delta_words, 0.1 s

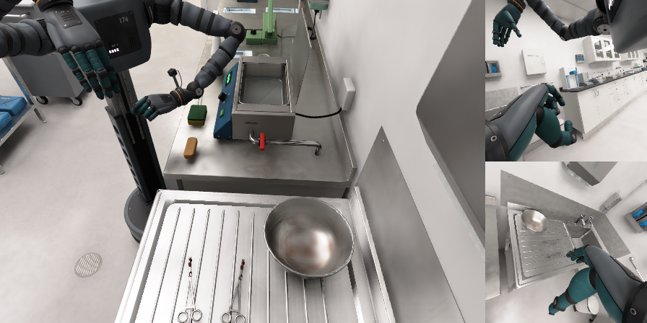R -294 324 553, 0 100 0, 66 0 -75, 96, tips 15 -12 123, 21 106 124, 4 106 125, -13 107 122, -28 104 102. L -356 621 806, -77 58 -27, 29 69 67, 20, tips 16 -23 106, 17 -71 108, 6 -43 74, -10 -40 66, -22 -39 59. Camera 1642, 0 72 69, 100 0 0

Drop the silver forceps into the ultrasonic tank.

R right 0 L right 16 up 3 away 26 tipnear 1 cw 9 tipright 4 open 1t500499500i500500500m500500500r500500500l500500500
